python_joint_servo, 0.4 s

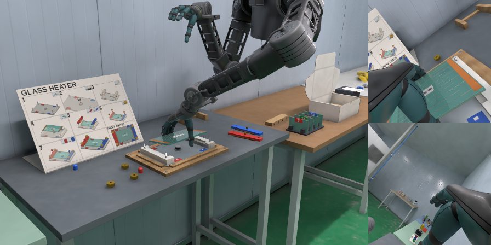R joints 10 6 -27 141 28 -64 -6, 419 41 449, 46 54 -70, 44 54 71, 96, tips 15 -12 123, 21 106 124, 4 106 125, -13 107 122. L joints 58 55 -97 100 73 -26 -14, 457 177 58, -2 1 -100, -50 86 2, 96, tips 14 4 124, 21 -114 118, 4 -109 125, -13 -112 119. Torso joints 527. Base. Camera 746 1420 546, -22 -92 -31, -97 24 0
right.servo_j([0.177, 0.108, -0.476, 2.466, 0.484, -1.121, -0.102])
right.gripper.move(0.096)
right.move_thumb(0.015, -0.012, 0.123)
right.move_index(0.021, 0.106, 0.124)
right.move_middle(0.004, 0.106, 0.125)
right.move_ring(-0.013, 0.107, 0.122)
left.servo_j([1.006, 0.962, -1.691, 1.744, 1.277, -0.460, -0.246])
left.gripper.move(0.096)
left.move_thumb(0.014, 0.004, 0.124)
left.move_index(0.021, -0.114, 0.118)
left.move_middle(0.004, -0.109, 0.125)
left.move_ring(-0.013, -0.112, 0.119)
torso.move(0.527)
base.move(0.000, 0.000, 0.000)

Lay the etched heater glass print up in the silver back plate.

left.servo_j([0.983, 0.935, -1.697, 1.675, 1.396, -0.429, -0.383])
left.gripper.move(0.085)
left.move_thumb(0.012, -0.029, 0.124)
left.move_index(0.021, -0.090, 0.124)
left.move_middle(0.005, -0.085, 0.127)
left.move_ring(-0.012, -0.097, 0.123)
